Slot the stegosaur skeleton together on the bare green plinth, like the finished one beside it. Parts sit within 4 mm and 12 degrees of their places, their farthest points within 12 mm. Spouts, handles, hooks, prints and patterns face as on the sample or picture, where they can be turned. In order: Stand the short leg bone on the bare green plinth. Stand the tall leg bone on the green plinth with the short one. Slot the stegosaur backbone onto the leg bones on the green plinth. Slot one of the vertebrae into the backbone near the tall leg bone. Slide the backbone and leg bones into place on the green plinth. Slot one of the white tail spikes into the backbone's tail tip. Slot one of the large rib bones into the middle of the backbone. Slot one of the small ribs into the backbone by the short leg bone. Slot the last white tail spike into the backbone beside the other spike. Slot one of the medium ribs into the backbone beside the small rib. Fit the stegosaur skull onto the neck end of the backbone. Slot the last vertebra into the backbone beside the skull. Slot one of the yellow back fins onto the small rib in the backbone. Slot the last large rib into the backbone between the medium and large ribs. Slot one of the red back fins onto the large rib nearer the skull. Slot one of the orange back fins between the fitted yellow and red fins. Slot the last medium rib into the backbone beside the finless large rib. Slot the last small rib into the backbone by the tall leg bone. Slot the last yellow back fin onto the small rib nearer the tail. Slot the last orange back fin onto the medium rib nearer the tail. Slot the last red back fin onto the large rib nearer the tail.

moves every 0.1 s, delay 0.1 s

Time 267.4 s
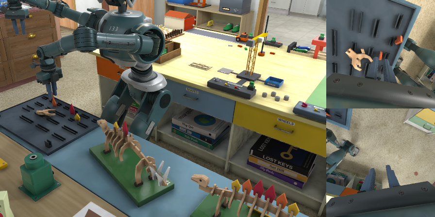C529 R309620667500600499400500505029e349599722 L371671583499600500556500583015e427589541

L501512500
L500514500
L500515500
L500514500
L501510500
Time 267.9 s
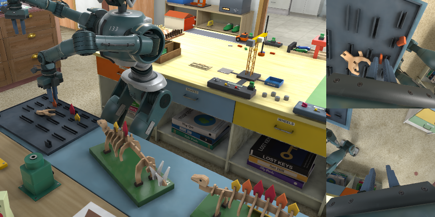C529 R308620667500600499400500505029e349599722 L371678583500600500556500583015e426592541

L500506500
hold
hold
L500500500500500500485
hold
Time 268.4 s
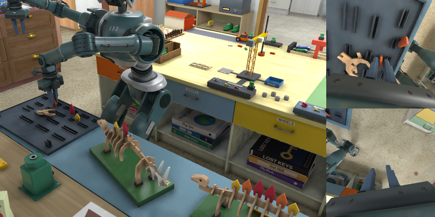C529 R308620667500600499400500505029e349599722 L371680583499600500556500583014e426594541

L500501500
hold
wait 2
L500493500
L501484499
L505472494500501500500
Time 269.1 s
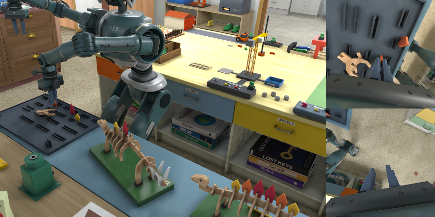C529 R308620667500600499400500505029e349599722 L371680583500600500556500583004e426594541

L512465487500502500500
L522466476500502500500
L531471467500503500500
L536478462500504499500e544483472
L538483461500504499500e546487474
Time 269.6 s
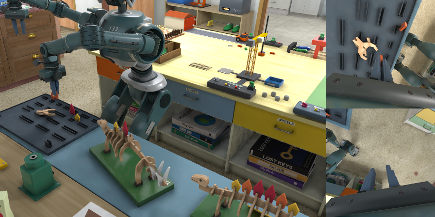C529 R308620667500600499400500505029e349599722 L377665576499600500558501581004e438584532

L538485460500504499500e549490476
L538485460500503500500
L538485460500503500500
L538485460500504499500
L538485460500504499500
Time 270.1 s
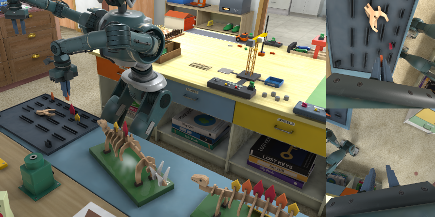C529 R308620667500600499400500505029e349599722 L397656555499600500563501577004e464579519

L538485460499504499500
L538486460499504499500e550503497
L538485459500504499500
L537485460500504500500
L537485460500503500500
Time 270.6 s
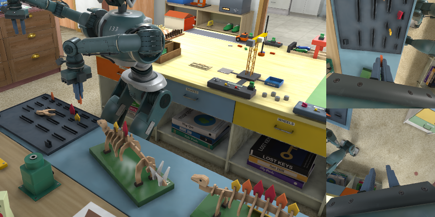C529 R308620667500600499400500505029e349599722 L419647531499600500570500572004e492582515

L538485460499503499500
L538485459499504499500
L538485459499504500500e532511509
L538485459500504500500
L538487459500504499500
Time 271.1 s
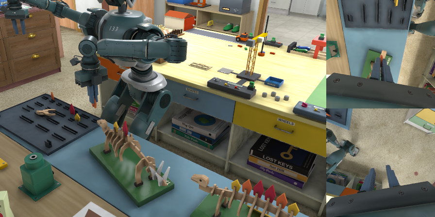C529 R309620667500600499400500505029e349599722 L438639509499600500574501567004e514590518

L538490458499504499500
L537494459499503499500
L536498461499503499500
L530506467500503499500
L523513475500503500500
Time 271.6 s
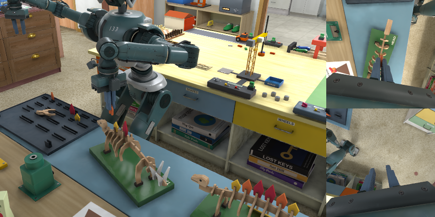C529 R309620667500600499400500505029e349599722 L458635488499600500579500562004e524596522

L514516485
L506515493
L501510498
hold
L500500500
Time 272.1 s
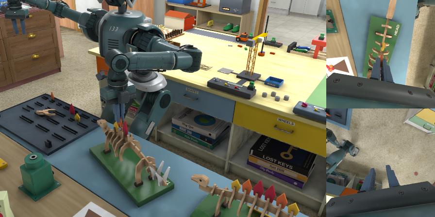C529 R309620667500600499400500505029e349599722 L464641481499600500580500560004e526600522

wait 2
L500502500
L501504501
L501507501
L500508500
L500509500
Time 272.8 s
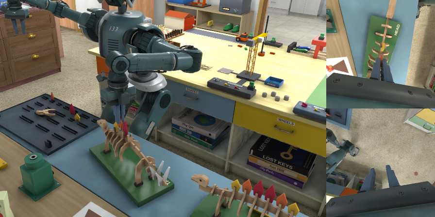C529 R309620667500600499400500505029e349599722 L464643481499600500580500560004e526600523

L500509500499500500500
L500509500
L500509500
L500508500
L500506500
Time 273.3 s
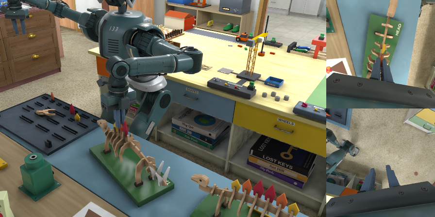C529 R309620667500600499400500505029e349599722 L464647481500600499580501560004e527601523

L501504499
hold
hold
L500503500
L500501500500500499511
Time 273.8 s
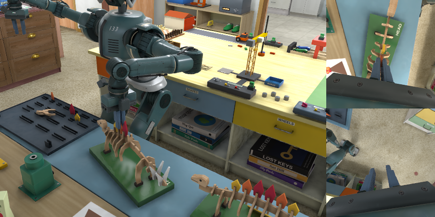C529 R308620667500600499400500505029e349599722 L464648481499600499580501560004e527601523

hold
hold
L500499500
hold
hold
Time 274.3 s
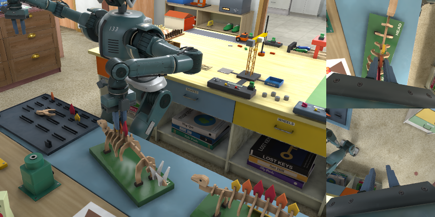C529 R309620667500600499400500505029e349599722 L464648481500600499580500560015e527601523

hold
R504499495500502500500 L500499500
R508499488499505500500 L500498500
R514504479499508500500 L500497499
R518510472499511500540 L500496499
R523515465499514499540 L500495500
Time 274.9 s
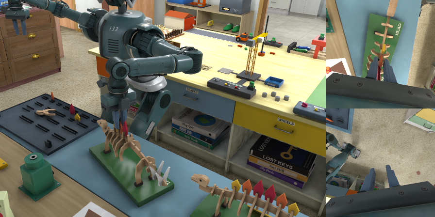C529 R312621663500600498401500511029e349598721 L465647481500600499580500560015e527601523

R526518460498516499540 L500494500
R528520458498517499538 L500493500
R528521459498517499500 L500491500e499495500
R527522459498517499500 L500490500e499494500
R527522459497517499500 L500488500
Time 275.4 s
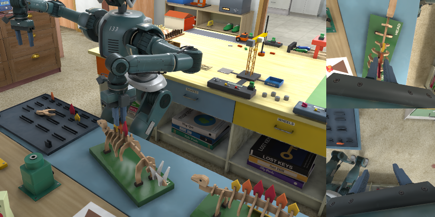C529 R325630642500600495408502538068e344596715 L465644481500600499580500560015e527600523

R527522459497517498500e490491476 L500487501
R527522459498517498500 L500485502500499500500
R527522459498517499500 L501484504
R528522459498517499500 L502483505500499500500
R527522459498517498500 L502483506500499500500
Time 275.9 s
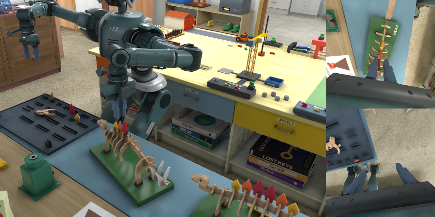C529 R337641623501600492422506562079e338592700 L465638481500600499580500560015e526598523

R527522459498516498500 L502484506501498500500
R527522459498516498500e494496457 L502486507
R527522459498517498500e496497456 L502486507500499500500
R526522459498517498500e499500453 L502487506500499500500
R527523459498517498500 L502489505
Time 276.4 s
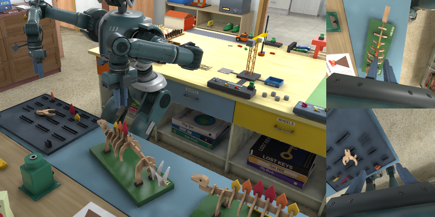C529 R352653601501599489444510582079e334590678 L466629484500600500578500562015e527598523

R527523459497517498500 L501490505500499500500
R527523460497516498500 L501491505500499500500
R525523462498515498500 L501492504500499500500
R523523464498515498500 L501493503500499500500
R520521470498513498500 L501494503
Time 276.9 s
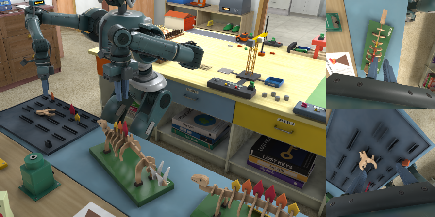C529 R366665579501599485471515594079e336595653 L467623487500600500577500564015e527597523

R516518476498510498500 L501495503
R510515484499506499500 L500496503
R506511490499503499500 L500497502500499500500
R503506496
R500502499500501500500
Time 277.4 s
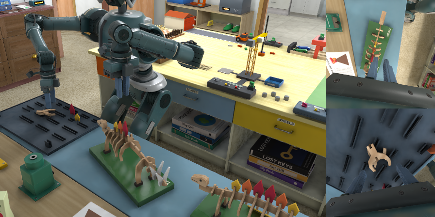C529 R374675566502598483489517598079e340600640 L467621489500600500576500564015e527597524

hold
hold
R500502500e502497497
R500505500
R501508499
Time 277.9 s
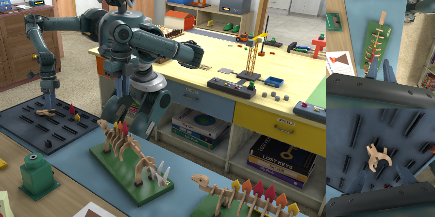C529 R375676566502598483490517598079e341600639 L467621489500600500576500565015e527597524

R501510498
R500511498
R500511498
R500509499
R500507499
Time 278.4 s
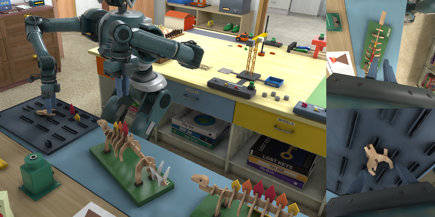C529 R375681565502598483490517598079e341603638 L467621489500600500576500565015e527597523

R500505499
R500503499
hold
R500501500
R500501500500500500460
R500501500500500500460
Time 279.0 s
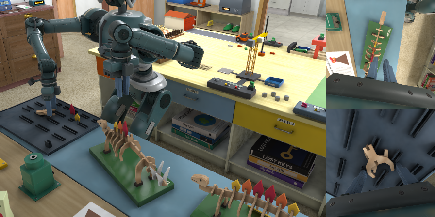C529 R375683564501598483490517598079e341604637 L467621489500600500576500565015e527597523

R500500500500500500460
R500500500500500500460
R500500500500500500490
R500500500500500500490
R500500500500500500490
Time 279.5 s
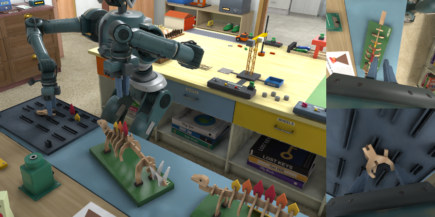C529 R375683564501599483490517598069e341604637 L467621489500600500576500565015e527597523

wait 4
R500492500
R500482500
R500469499
R500460500
R500450500
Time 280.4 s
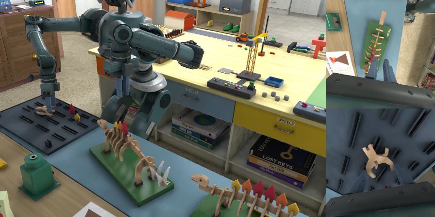C529 R375677564501598483490517598069e341601638 L467621489500600500576500565015e527597523

R500445500 L500500501500500500504
R500443499 L496499504501498501500
R500444499 L492497508502495502500
R500446500500497500500 L486494512504491503500
R501451501499492500500e504478507 L480492517505488504500e495490498
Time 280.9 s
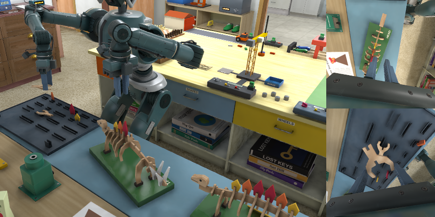C529 R375648564501599483490517598069e342587642 L466620490499600501574500567019e527596523

R501464502498487499500e501486508 L475490521506485504500
R502476502497483499500 L473488524507483504500
R501485502496481499500 L472489525508482504500
R502487502495481500500 L472489525509482504500
R502490502495481500500 L472488524509483504500
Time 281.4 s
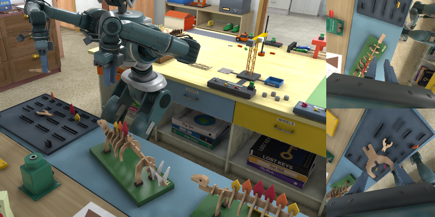C529 R375631565507598480467521592069e342582646 L453615502490599511553496584019e523591522

R502490502496481500500 L472487524509483504500
R502492502496482500500 L471488525510483503500e491487499
R502492502495482500500 L472488525510483502500
R502492503494482501500 L472488525510483502500
R502492503494481501500 L472488524511483502500
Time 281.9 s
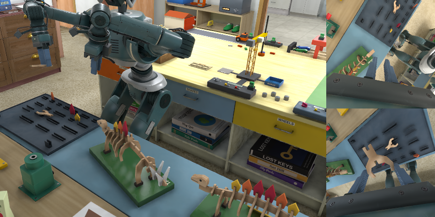C529 R377626566514596475438528573069e340584649 L439609515480595523525483595019e517585521

R503493502494481501500 L472488524511484502500
R502494502494482501500 L472488524512484501500
R502494503493482501500 L472488525512484500500e488487500
R502494503493482501500 L472487524512484500500e488486501
R502494502493483501500 L472487524512484500500
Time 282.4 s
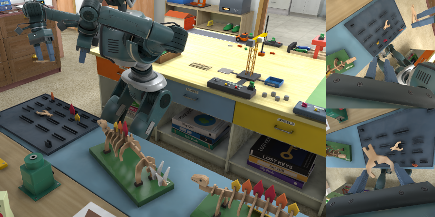C529 R378622568521593470417533545069e338587653 L424602528470589534497463593019e511579520

R502495502493483502500 L472488524513485500500
R502495502492482502500 L472488524513485499500
R502495503492482502500 L472487524513486499500
R502495503492483502500 L472487524514486498500
R502495503492483503500 L472488525514486498500e485488503
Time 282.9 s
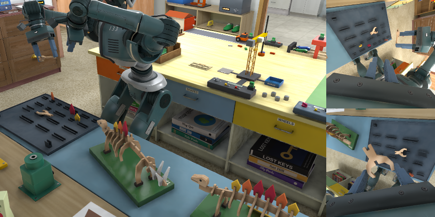C529 R379619569528590466407534515069e336591656 L411597540462582543474446580019e503574520

R502495502491483503500 L470492527514487498500e484487504
R502495503491483503500 L469497529513488498500
R502495502491484503500 L472506526509492498500
R502496502491484503500 L477514522505495499500
R502495502490484503500 L484515516
